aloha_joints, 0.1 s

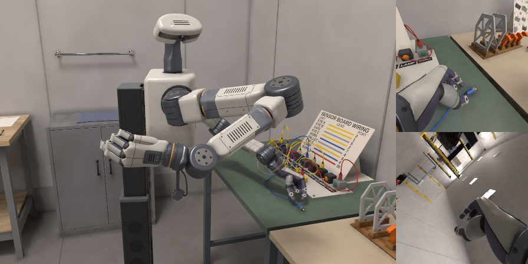R joints 104 26 103 125 -48 47 -135, -99 -524 453, -76 60 25, -60 -79 8, 12, tips 15 28 125, 15 66 125, 6 44 74, -10 40 66, -22 39 59. L joints 41 23 -72 89 18 -40 90, 563 -56 39, 2 -61 -79, -100 -4 1, 12, tips 15 -28 124, 15 -66 125, 6 -43 74, -10 -40 66, -21 -39 59. Torso joints 815. Base. Camera 58 -1311 710, 6 96 -29, 100 -7 0
[0.717, 0.401, -1.256, 1.546, 0.310, -0.695, 1.571, 0.12, 0.015, -0.028, 0.124, 0.015, -0.066, 0.125, 0.006, -0.043, 0.074, -0.010, -0.040, 0.066, -0.021, -0.039, 0.059, 1.811, 0.453, 1.790, 2.176, -0.831, 0.828, -2.360, 0.13, 0.015, 0.028, 0.125, 0.015, 0.066, 0.125, 0.006, 0.044, 0.074, -0.010, 0.040, 0.066, -0.022, 0.039, 0.059, 0.815, 0.000, 0.000, 0.000]

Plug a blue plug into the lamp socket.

[0.628, 0.318, -1.184, 1.523, 0.119, -0.797, 1.698, 0.12, 0.015, -0.027, 0.125, 0.015, -0.066, 0.125, 0.006, -0.044, 0.075, -0.010, -0.040, 0.066, -0.021, -0.039, 0.059, 1.811, 0.452, 1.790, 2.177, -0.831, 0.829, -2.360, 0.13, 0.015, 0.028, 0.125, 0.015, 0.066, 0.125, 0.006, 0.044, 0.074, -0.010, 0.040, 0.066, -0.021, 0.039, 0.059, 0.815, 0.000, 0.000, 0.000]
